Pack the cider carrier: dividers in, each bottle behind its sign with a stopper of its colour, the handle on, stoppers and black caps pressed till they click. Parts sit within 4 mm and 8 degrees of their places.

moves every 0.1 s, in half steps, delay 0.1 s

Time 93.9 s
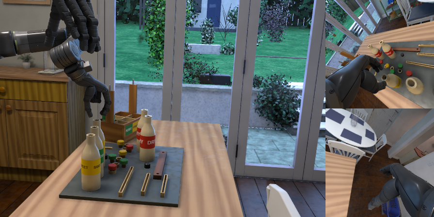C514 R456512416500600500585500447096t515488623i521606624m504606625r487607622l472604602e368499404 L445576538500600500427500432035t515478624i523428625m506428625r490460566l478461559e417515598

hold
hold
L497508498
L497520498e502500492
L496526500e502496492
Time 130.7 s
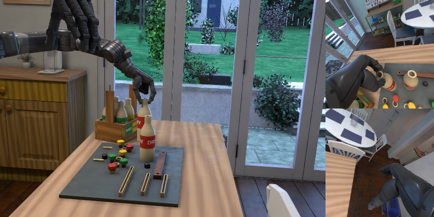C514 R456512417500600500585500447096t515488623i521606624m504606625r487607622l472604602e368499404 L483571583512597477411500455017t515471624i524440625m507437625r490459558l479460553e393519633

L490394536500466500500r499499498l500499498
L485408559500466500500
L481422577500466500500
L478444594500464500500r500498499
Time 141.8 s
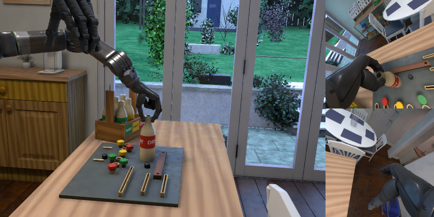C514 R456512416500600500585500447096t515488623i521606624m504606625r487607622l472604602e369499404 L488584558500600500403500478017t516470624i524439625m506437625r490459561l479460556e411517611

L498442503l500500498e492472505
L498420522500508500500t501481494i499509497m500510496r500499497l500500498e483468520
L497416547500518500500t501478493i499511497m500511496l500499498e467472543
L495432574500524500500t501476492i498512496m500512495r500499498l500499498e459488557
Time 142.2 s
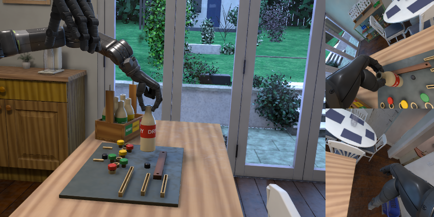C514 R456512416500600500585500447096t515488623i521606624m504606625r487607622l472604602e369499404 L488573562500600500402500481018t516471624i524439625m506437625r490459558l479460553e409513613

L495456593500526500500r499499498e453502563
L496472603500526500500m499513494l500499499e448508562
L496478607500526500500t502477492r499499499e450512556
L495484605500526500500e455516547
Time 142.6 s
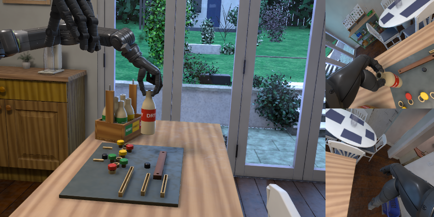C514 R456512417500600500585500447096t515488623i521606624m504606625r487607622l472604602e369499404 L487564582500600500400500500018t515471624i524439625m506437626r490458556l478459551e399512626

L496486603501526498500e456518541
L494488602501526498500e464516532
L493492604500526500500e471516525
L492490605500526500500e477514519
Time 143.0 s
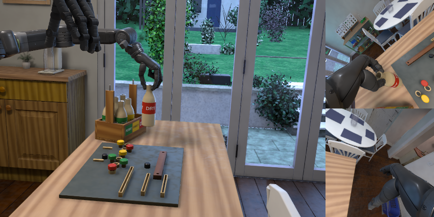C514 R456512417500600500585500447096t515488623i521606624m504606625r487607622l472604602e369500404 L487563604500600499402500519018t515471624i524439625m506437625r490458556l478458551e390516636

L490492606503526499500e486510512
L487490602503526499500
L484490603501526498500
L478490601500526500500
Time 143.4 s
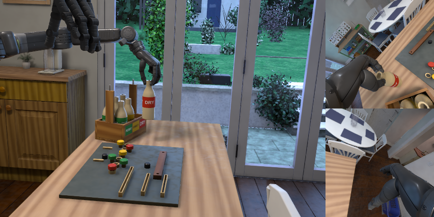C514 R456512417500600500585500447096t515488623i521606624m504606625r487607622l472604602e369500404 L485562625500600500406500535018t515471624i524439625m506437625r490458556l478458551e386518639

L470490596502526501500
L448492578503526499500
L433496557503524499500
L438504537500518500500
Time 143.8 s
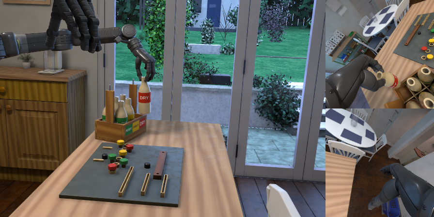C514 R456512417500600500585500447096t515488623i521606624m504606625r487607622l472604602e369500404 L477561646500600500416500554018t515471624i523439625m506437625r490458556l478458551e386520639

L455510517500512500500
L477508503
hold
L499496497
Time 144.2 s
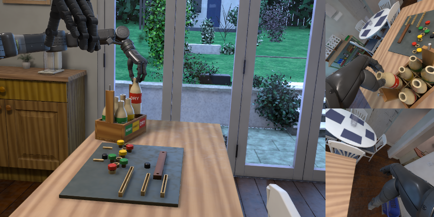C514 R456512417500600500585500447096t515488623i521606624m504606625r487607622l472604602e369500404 L469563650500600500420500560018t515471624i523439625m506437625r490458556l478458551e379522643

hold
hold
hold
L495494497
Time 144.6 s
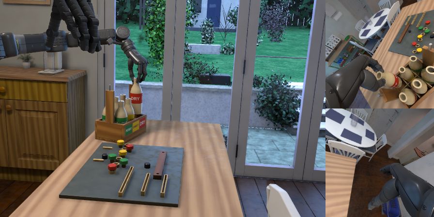C514 R456512417500600500585500447096t515488623i521606624m504606625r487607622l472604602e369500404 L469563650500600500420500560018t515471624i523439625m506437625r490458556l478458551e379522643

hold
hold
hold
L496500500
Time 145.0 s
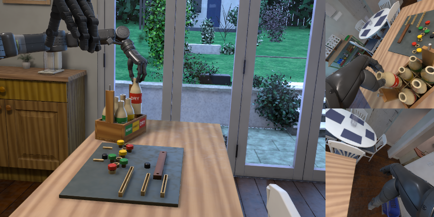C514 R456512417500600500585500447096t515488623i521606624m504606625r487607622l472604602e369500404 L469563650500600500420500560018t515471624i523439625m506437625r490458556l478458551e379522643

L493506503
L493512503
L497516501
L497518498
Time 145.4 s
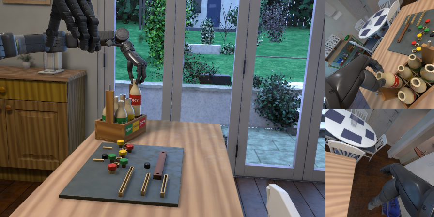C514 R456512417500600500585500447096t515488623i521606624m504606625r487607622l472604602e369500404 L469566651500600500420500560018t515471624i523439625m506437625r490458556l478458551e378523644

L498516496
L497506498
L497498498
hold
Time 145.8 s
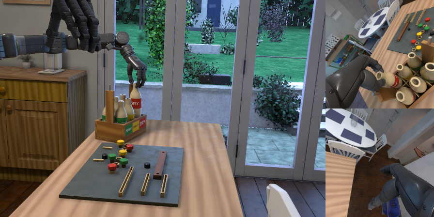C514 R456512417500600500585500447096t515488623i521606624m504606625r487607622l472604602e369500404 L469569651500600500420500560018t515471624i523439625m506437625r490458556l478458551e378524644

hold
L497512498
L497530498
L498546499e504506500
